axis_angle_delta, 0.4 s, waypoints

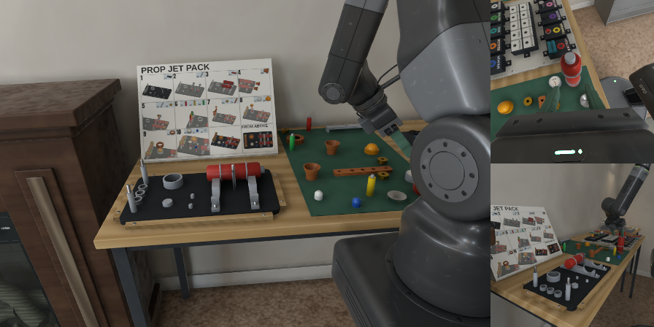R 374 -114 923, -17 -63 -76, -97 26 0, 49. Camera -235 312 1229, 89 -9 -45, -13 -99 -4

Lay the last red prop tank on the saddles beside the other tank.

position: -0.7 -2.1 -0.7; rotation: -0.98 0.21 0.00 1.6
